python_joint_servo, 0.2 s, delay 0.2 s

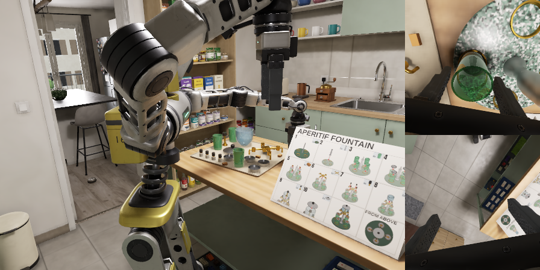R joints 159 54 -120 98 -48 113 -138, 330 -289 462, 0 0 -100, 0 100 0, 110. L joints 87 42 -103 40 -79 79 32, 565 441 93, 0 0 -100, 57 -82 0, 68. Torso joints 477. Base. Camera 251 -840 555, -10 95 -29, 99 9 -5
right.servo_j([2.781, 0.935, -2.102, 1.703, -0.842, 1.974, -2.411])
right.gripper.move(0.110)
left.servo_j([1.522, 0.733, -1.803, 0.693, -1.384, 1.375, 0.552])
left.gripper.move(0.068)
torso.move(0.477)
base.move(0.000, 0.000, 0.000)

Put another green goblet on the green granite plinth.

right.servo_j([2.781, 0.935, -2.102, 1.703, -0.841, 1.975, -2.410])
left.servo_j([1.583, 0.765, -1.802, 0.748, -1.395, 1.427, 0.575])
